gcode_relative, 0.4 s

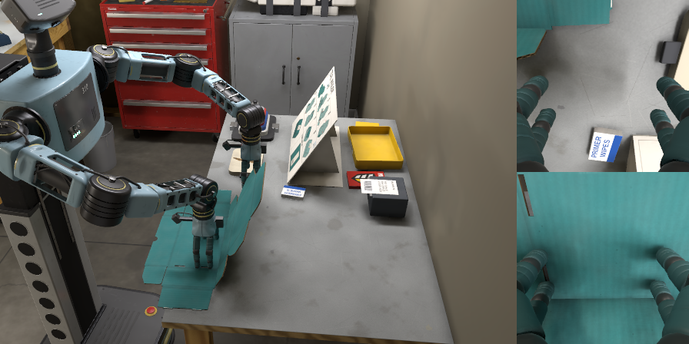R 462 -56 815, 0 0 -100, -12 99 0, 100, tips 19 -59 131, 19 58 131, -19 58 131, -19 -59 131. L 529 248 876, -1 0 -100, -12 99 0, 101, tips 19 58 131, 19 -59 131, -19 -58 131, -19 58 131. Base. Camera 824 -1050 1826, -17 80 -58, 98 20 -1

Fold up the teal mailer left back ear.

T1 G91 G1 X5.6 Y-0.6 Z-0.4 A0.0 B-0.1 C-0.3 S99.9
T1 M100 (index) 0.0 0.7 1.0
T1 M100 (middle) 0.0 0.7 1.1
T1 M100 (ring) 0.0 1.2 -0.6
T2 G91 G1 X5.2 Y-6.7 Z-12.5 A0.0 B0.0 C-0.6 S100.2
